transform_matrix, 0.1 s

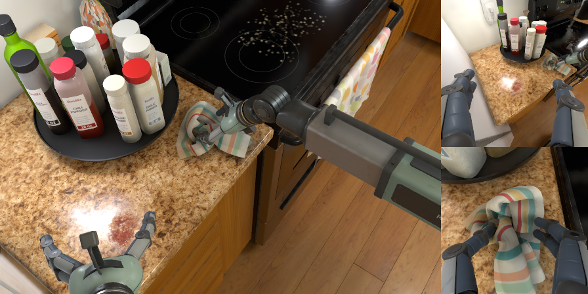R 758 -194 949, 63 3 -78, 4 -100 0, 66, tips 0 -43 145, 12 41 146, -12 40 147. L 638 220 1227, 74 -44 -51, -55 -83 -8, 126, tips 0 75 145, 12 -74 147, -12 -74 147. Camera 331 302 1820, 36 -43 -83, -80 -60 -3
right matrix: 0.775 0.044 0.630 0.758 0.035 -0.999 0.028 -0.194 0.630 0.000 -0.776 0.949; gripper: 0.066; thumb: 0.000 -0.043 0.145; index: 0.012 0.041 0.146; middle: -0.012 0.040 0.147
left matrix: 0.390 -0.547 0.741 0.638 -0.341 -0.833 -0.436 0.220 0.855 -0.083 -0.512 1.227; gripper: 0.126; thumb: 0.000 0.075 0.145; index: 0.012 -0.074 0.147; middle: -0.012 -0.074 0.147

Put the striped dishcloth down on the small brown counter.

right matrix: 0.775 0.044 0.630 0.755 0.034 -0.999 0.028 -0.193 0.631 0.000 -0.776 0.955; gripper: 0.068; thumb: 0.000 -0.045 0.145; index: 0.012 0.044 0.146; middle: -0.012 0.044 0.147
left matrix: 0.390 -0.547 0.741 0.638 -0.342 -0.833 -0.436 0.220 0.855 -0.083 -0.511 1.226
